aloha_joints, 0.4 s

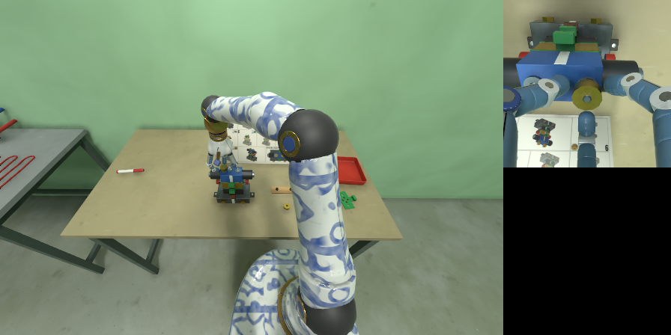R joints -12 32 28 83 -15 68 -20, 499 263 205, 1 1 -100, 48 88 1, 38, tips 0 -27 147, 23 13 146, -24 13 147. Torso joints 570. Base. Head 0 48. Camera 19 152 733, 67 0 -74, 0 -100 0
[-0.207, 0.553, 0.487, 1.450, -0.264, 1.193, -0.342, 0.27, 0.000, -0.027, 0.147, 0.023, 0.013, 0.146, -0.024, 0.013, 0.147, 0.570, 0.000, 0.000, 0.000, 0.001, 0.839]

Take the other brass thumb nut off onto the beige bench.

[-0.335, 0.526, 0.295, 1.448, -0.158, 1.183, 0.452, 0.27, 0.000, -0.028, 0.147, 0.024, 0.014, 0.147, -0.024, 0.013, 0.147, 0.570, 0.000, 0.000, 0.000, 0.002, 0.839]
